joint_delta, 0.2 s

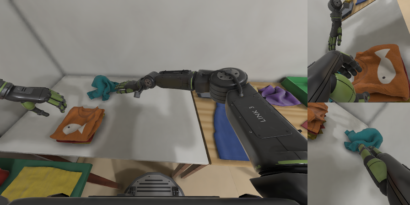R joints 90 4 -111 66 108 -21 -10, 563 149 825, 9 21 -97, 42 88 23, 30, tips 55 104 74, 27 143 97, 4 153 102, -17 145 97, -40 123 85. L joints 64 92 -60 95 128 -78 -67, 372 429 928, 2 -5 -100, -37 93 -5, 45, tips 15 -17 124, 21 -77 125, 4 -77 125, -13 -78 122, -28 -79 109. Torso joints 330. Base. Camera 101 3 1296, 66 0 -75, 0 -100 0

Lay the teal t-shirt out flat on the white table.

R539454423483465537644499t501500500i500500500m500500500r500500500 L500491504498483538555501t500500500i500500500m500500500r500500500l500500500 B500500500
